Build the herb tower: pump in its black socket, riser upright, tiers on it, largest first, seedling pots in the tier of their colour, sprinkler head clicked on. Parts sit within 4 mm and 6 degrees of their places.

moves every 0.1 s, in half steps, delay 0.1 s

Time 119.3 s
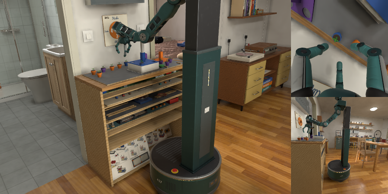C521 R457588740493597524436514425068t500458652i537521652m463521653e504547676

R506514532493458462500
R506526527495468472500
R504536517499480483500
R502536507
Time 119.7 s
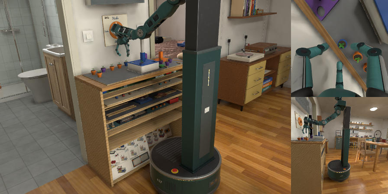C521 R459593746509597521460523411068t500458652i537521652m463521653e501542680

R500524500500498500500
hold
R500502500500500500500
R500500500
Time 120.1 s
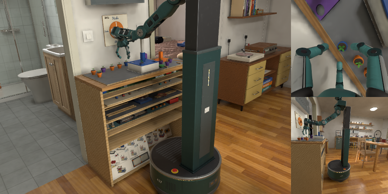C521 R459596746509597521461523411068t500458652i537521652m463521653e501542680

hold
hold
hold
R501520498t500505500i496498500m504497500
R502538501
